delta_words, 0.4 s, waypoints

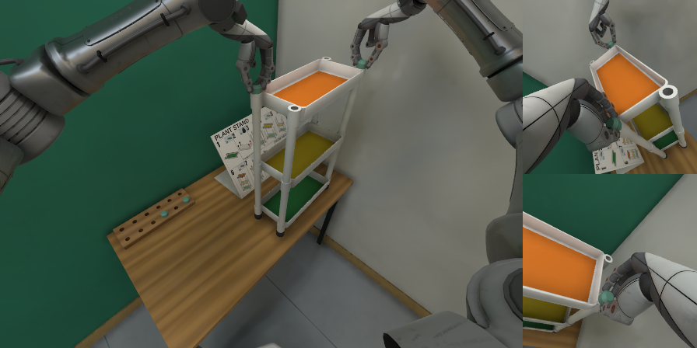R 294 224 680, 0 100 0, -52 0 85, 18, tips 16 34 133, 26 68 135, 6 68 134, -11 46 60. L -14 224 520, 0 100 0, -69 0 -73, 18, tips 16 -33 133, 26 -67 135, 6 -67 135, -11 -47 60. Base. Head -15 45. Camera 772, 0 71 70, 100 0 0

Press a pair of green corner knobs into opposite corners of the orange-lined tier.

R up 7 tipaway 0 close 15t503530487i498484494m500485494r500499501 L up 7 tipaway 0 close 15t502478493i498512497m500511496r500501500 B500500500
